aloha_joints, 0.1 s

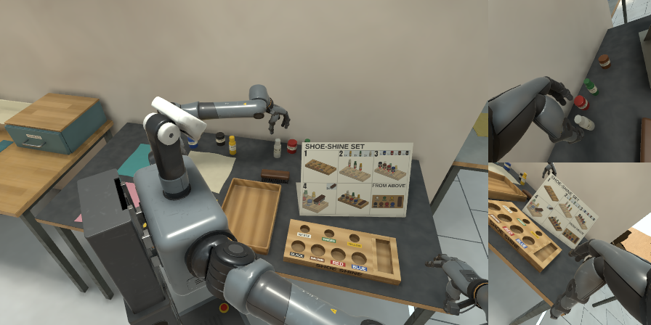R joints 67 83 -90 61 -19 63 87, 614 -415 175, 9 15 -98, 51 84 17, 96, tips 17 -13 122, 29 106 123, 6 107 125, -18 107 121. L joints 29 82 -27 107 61 -64 45, 612 413 198, -1 -1 -100, -98 -19 1, 61, tips 17 -9 124, 27 -87 125, 6 -86 124, -13 -40 66. Torso joints 636. Base. Camera -25 -545 994, 33 68 -66, 89 -46 -3
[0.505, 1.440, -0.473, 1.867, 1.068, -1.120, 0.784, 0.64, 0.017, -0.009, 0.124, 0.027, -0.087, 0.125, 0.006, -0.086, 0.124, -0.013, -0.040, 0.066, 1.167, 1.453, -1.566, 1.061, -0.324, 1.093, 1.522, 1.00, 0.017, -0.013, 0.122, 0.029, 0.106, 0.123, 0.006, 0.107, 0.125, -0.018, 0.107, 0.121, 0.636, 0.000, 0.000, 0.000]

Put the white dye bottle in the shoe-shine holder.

[0.479, 1.395, -0.506, 1.806, 1.010, -1.061, 0.776, 0.59, 0.016, -0.012, 0.124, 0.027, -0.083, 0.125, 0.006, -0.082, 0.124, -0.013, -0.040, 0.066, 1.167, 1.453, -1.566, 1.060, -0.324, 1.094, 1.522, 1.00, 0.017, -0.013, 0.122, 0.029, 0.106, 0.124, 0.006, 0.107, 0.125, -0.018, 0.107, 0.121, 0.636, 0.000, 0.000, 0.000]
